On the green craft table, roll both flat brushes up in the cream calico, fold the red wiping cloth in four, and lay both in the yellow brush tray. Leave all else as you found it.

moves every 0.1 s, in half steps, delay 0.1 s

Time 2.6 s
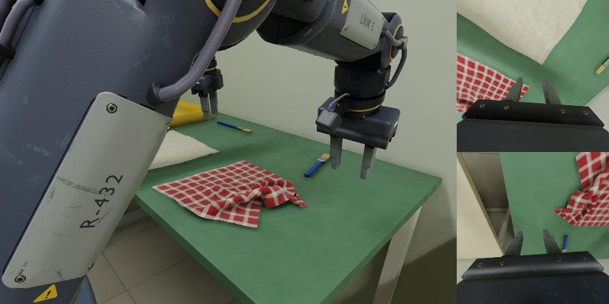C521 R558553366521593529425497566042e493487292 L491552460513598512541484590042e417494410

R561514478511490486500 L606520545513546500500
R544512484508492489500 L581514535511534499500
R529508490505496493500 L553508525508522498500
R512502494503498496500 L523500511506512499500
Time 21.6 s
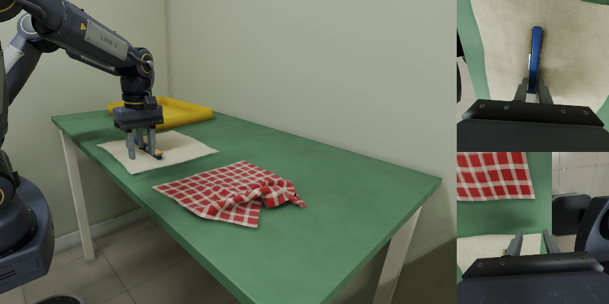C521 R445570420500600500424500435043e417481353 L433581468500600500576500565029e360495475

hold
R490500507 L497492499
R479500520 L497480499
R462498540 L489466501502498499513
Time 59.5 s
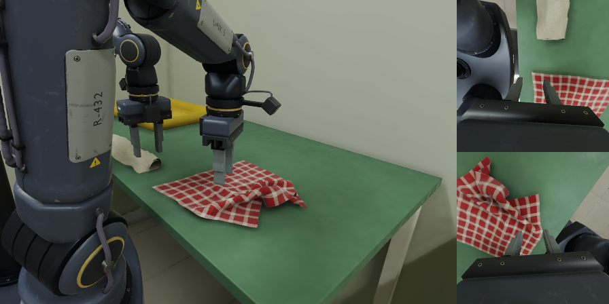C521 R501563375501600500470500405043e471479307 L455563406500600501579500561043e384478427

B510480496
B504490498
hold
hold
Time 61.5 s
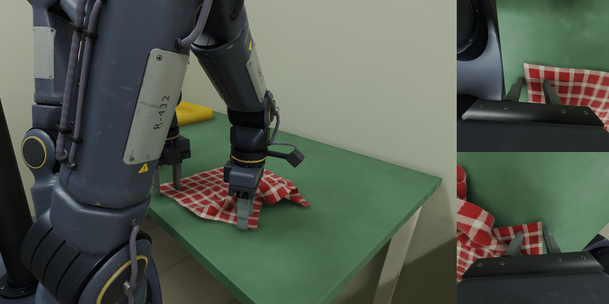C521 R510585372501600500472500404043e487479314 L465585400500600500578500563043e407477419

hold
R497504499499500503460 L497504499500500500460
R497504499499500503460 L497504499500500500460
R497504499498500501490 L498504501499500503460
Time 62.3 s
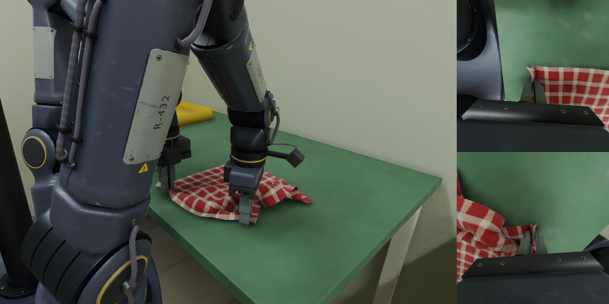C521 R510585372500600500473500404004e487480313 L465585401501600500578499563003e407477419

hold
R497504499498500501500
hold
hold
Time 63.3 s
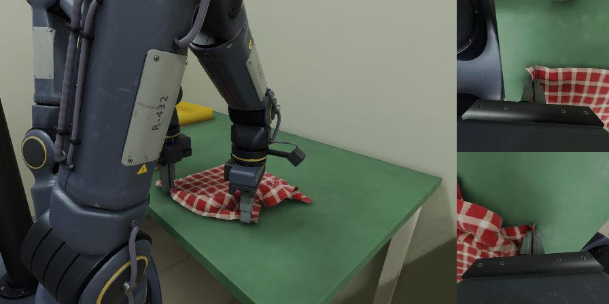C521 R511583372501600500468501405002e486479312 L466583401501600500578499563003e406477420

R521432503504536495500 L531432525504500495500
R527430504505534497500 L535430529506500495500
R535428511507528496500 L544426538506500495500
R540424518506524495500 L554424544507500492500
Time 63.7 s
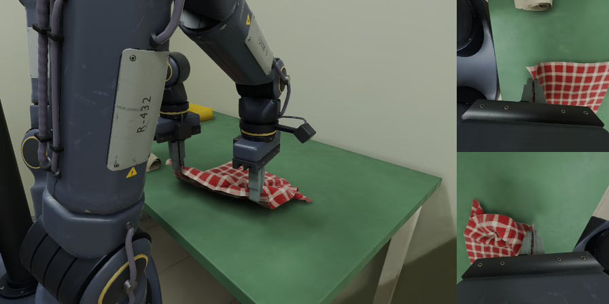C521 R516569373504600504446505416002e483479306 L472570407504600503577495563003e401477421

R545422522505522493500 L559422549507500492500
R546420524507520492500 L561422550507500492500
R545420522510520493500 L562422551507500492500
R547420521510520493500 L562420551507500492500
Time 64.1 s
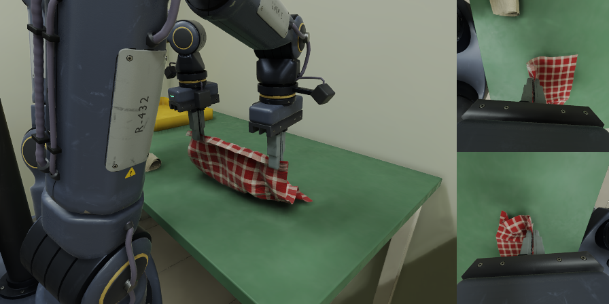C521 R526553377509599508434512426002e482479306 L484553417509599507577489563003e403477421

R548420523508518494500 L559418551507500492500
R548418527508516494500 L558418547507500492500
R547416530508512494500 L552416545508500489500e537500488
R545414531507506492500 L546414542508500489500
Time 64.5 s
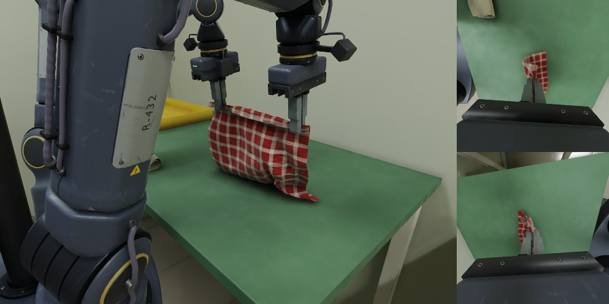C521 R536536382514598513425519436002e484479309 L497536427514598511576482562003e411477421

R543416532506502490500 L542416539509500491500
R543420532506500490500 L540420538508500494500
R534438523504500491500 L531438529506500495500
R523456515504500494500 L519456520504498495500
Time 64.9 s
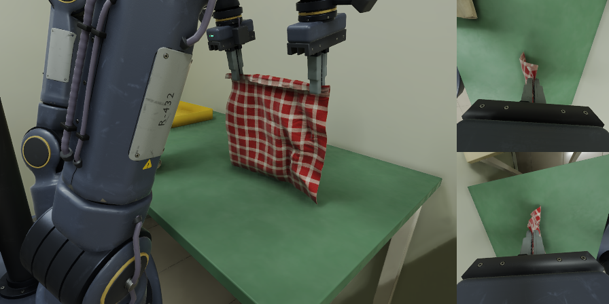C521 R545518390520596518425526439002e488480318 L507518435520597516575474561003e419478419

R510476506 L507476510
L500494504502500499500
hold
hold
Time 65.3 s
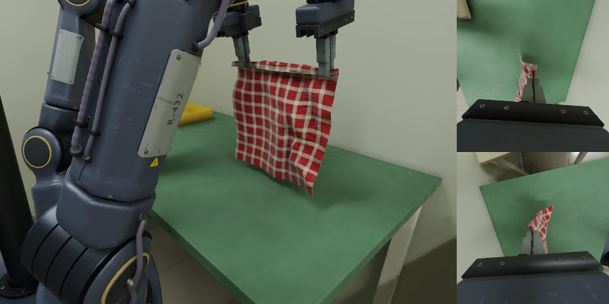C521 R548512392522596519426529440002e490480321 L511512438522596518574471560003e423479418

hold
hold
hold
hold
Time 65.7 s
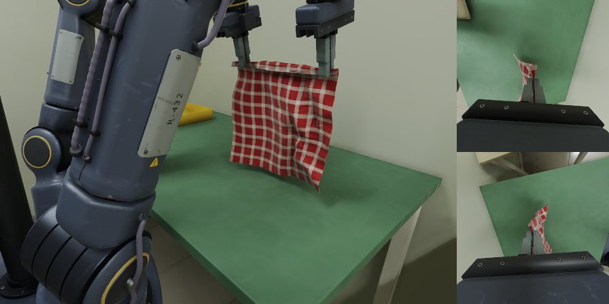C521 R548512392522596519426529440002e490480321 L511513438522596518575471560003e423479418

hold
hold
hold
hold
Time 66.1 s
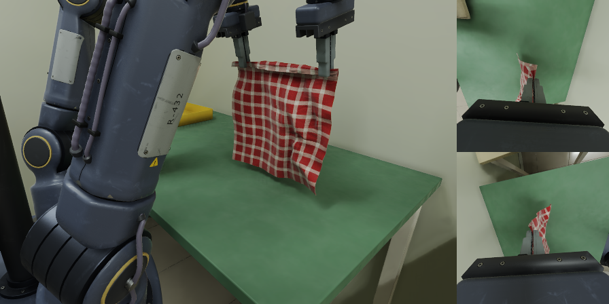C521 R548512392522596519426529440002e490480321 L511513438523596518575471560003e423479418

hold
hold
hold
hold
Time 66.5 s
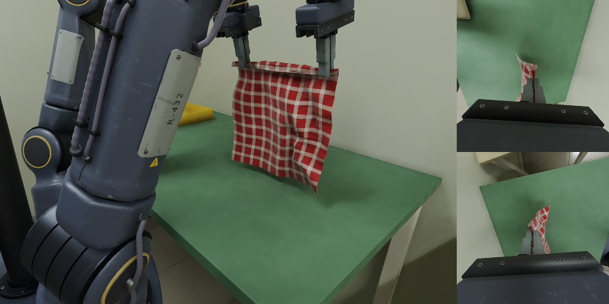C521 R548512392522596519426529440002e490480321 L511513438523596518575471560003e423479418

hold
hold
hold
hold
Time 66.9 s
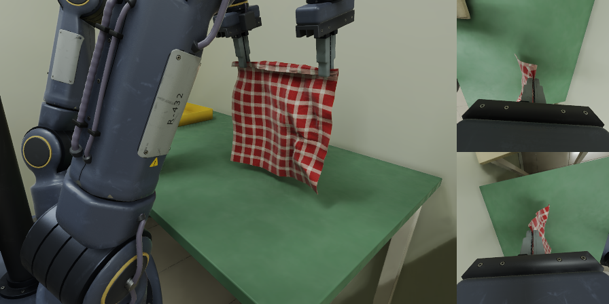C521 R548512392522596519426529440002e490480321 L511513438523596518575471560003e423479418

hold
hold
R488502499 L484500504
R473502505 L470500507502498499500
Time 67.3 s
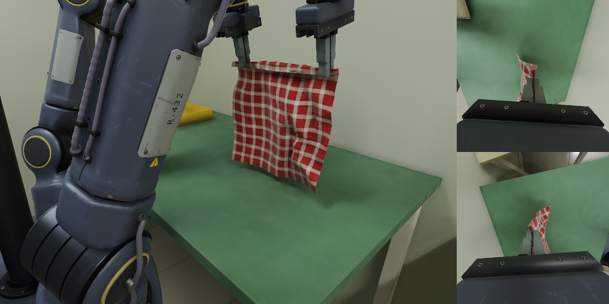C521 R548512392522596519426529440002e490480321 L511513438522596518575471560003e423479418

R451500509499500498500 L449500510
R438502511 L438502514
R446508517498500496500 L446508517
R465518520 L463516521502500499500
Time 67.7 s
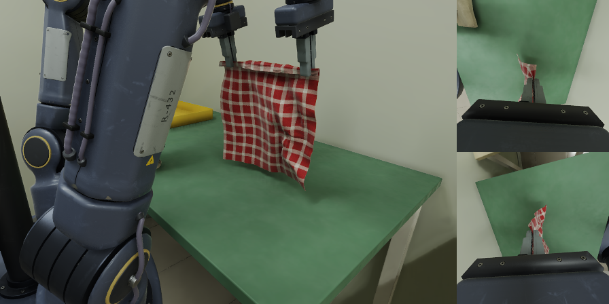C521 R538513394523595519426530440002e487479319 L501513440523596519574470560003e414477420

R498530523498500501500 L496530527
R523540528 L521540532499500503500
R542548535497500504500 L541546535496500506500
R549552538494500505500 L547548539496500506500
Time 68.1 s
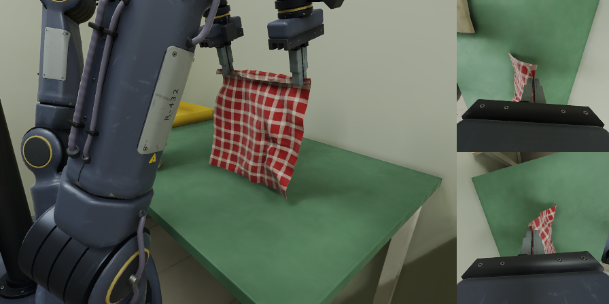C521 R539519400522596518426529439002e487479322 L502520446522596518574472560003e412478422

R552556541494500505500e534524570 L550554540496500505500
R552562541494500505500 L550560542494500505500
R553570543495500507500 L551568543495498507500
R553574543495500507500 L551570543495498507500
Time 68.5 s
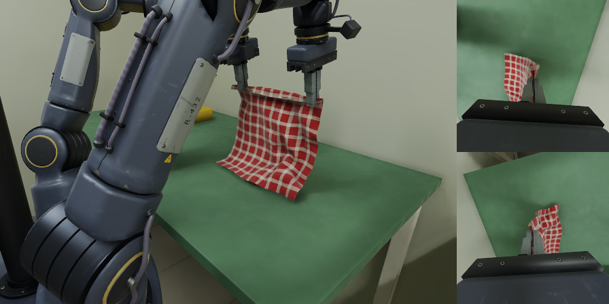C521 R550531410517598513424522438002e494484336 L513532455517598514576478562003e426481424

R553576543495500507500 L553572543495500507500
R552574541494500505500 L553572543495500507500
R554576540492500506500 L553574543495500507500
R551574539495500507500 L550572542494500505500
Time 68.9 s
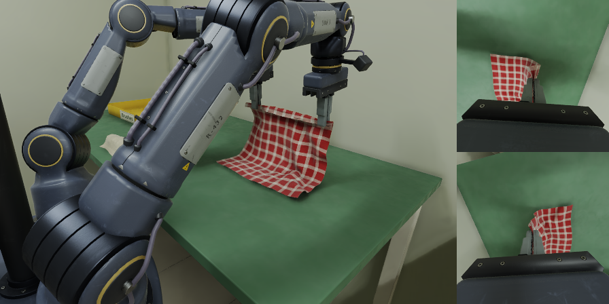C521 R561547419512599509423515438002e504495350 L524547464511599510576485563003e442490429

R541558531496500505500 L539556532496500505500
R525536519496500502500 L524536521497500504500
R510516506 L511516508
L501506502
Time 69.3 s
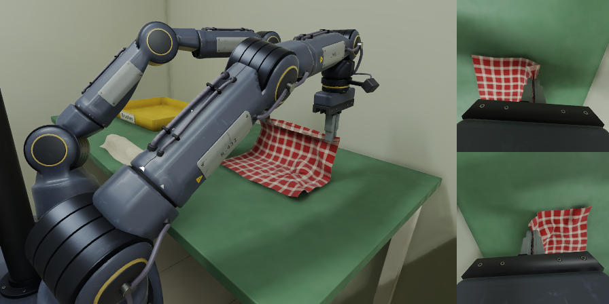C521 R569557425508599506423510437002e512510362 L532557471508599507577489563003e454501434

R500500496500500500500
hold
hold
hold
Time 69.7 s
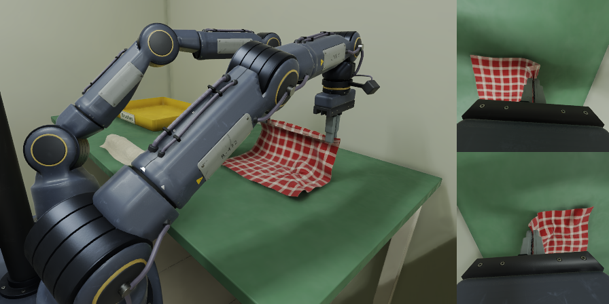C521 R569558425508599506423510437002e512511363 L532558471508599507577489563003e455502434

R491500491503500496500 L488502490503500496500
R480504483507500492500 L477506481507498492500
R468506473511498486500 L464508469512498487500
R461512468514498484500 L456510462514498484500
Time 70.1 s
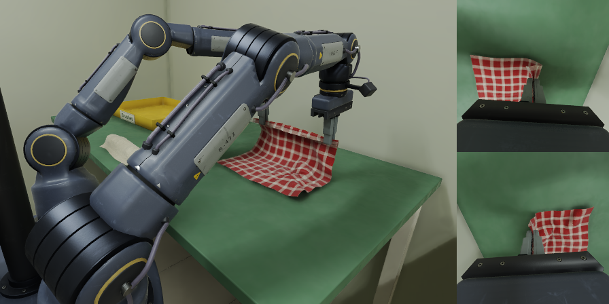C521 R567559423512599509423515437002e511506359 L529559468512599510576484563003e451497433

R454520463515498481500 L450520458515498481500e423440463
R451530457519498479500 L446530456516498478500
R448540455519498477500 L444542452518498477500
R448546455519500477500 L445548454520500478500
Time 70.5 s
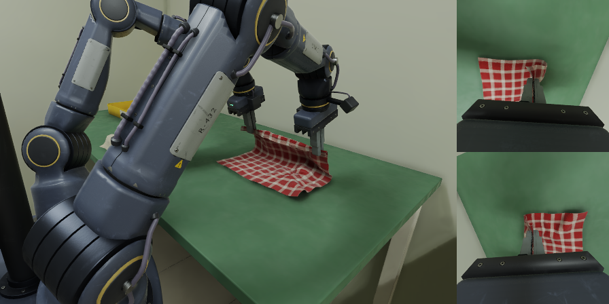C521 R557564415526594522428534439002e501490342 L519564459526594522571466561003e434485426

R450552458519500479500 L450552458520500481500
R452552459515500481500 L453552461516500483500
R457548464512500485500 L457546464512500485500
R464538469509500491500 L463538467508500489500
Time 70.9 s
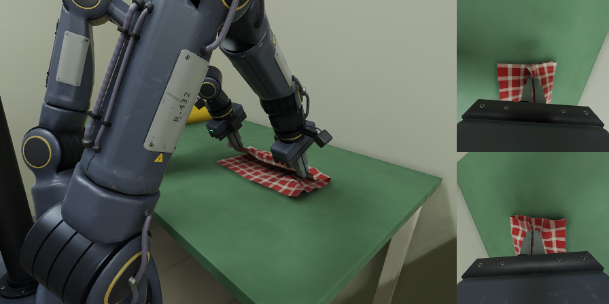C521 R547575407539586533435551444002e492482331 L509575451539586533565449556003e424479418

R471530474506500495500 L471532474505500493500
R479522481503500496500 L480522483
R486514489 L486512489502500499500
L491506496
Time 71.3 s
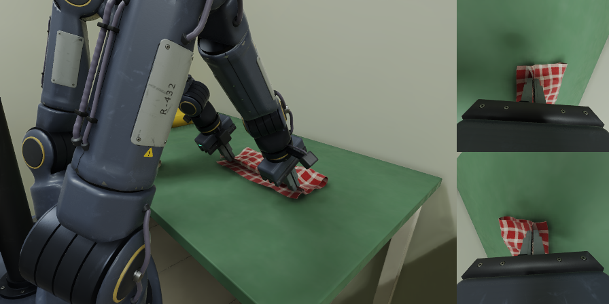C521 R542581402543583536437556446002e486480331 L503581446543583536563444554003e424478410

hold
hold
hold
R499498498500500500512 L498498501500500500511
hold
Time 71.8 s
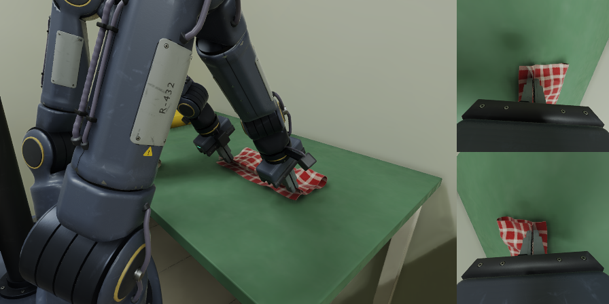C521 R542581402542583536437556446002e486480331 L503581446543583536563444554003e424478409

hold
L499498498
hold
L499498498
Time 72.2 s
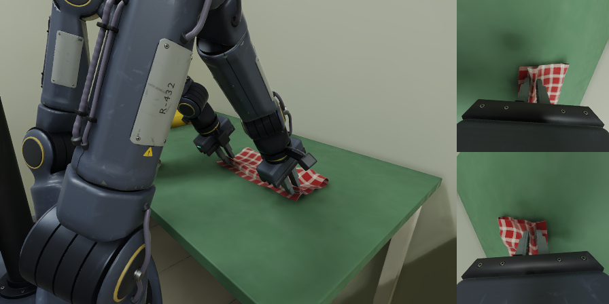C521 R542581402542583536437556446014e486480331 L503581446543583536563444554014e424478409

R495498498502500499506 L495498496502500499507
R489496492 L489496492
R480490483499500498500 L480490483500498500500
R471482474498500501500 L470480477498498501500
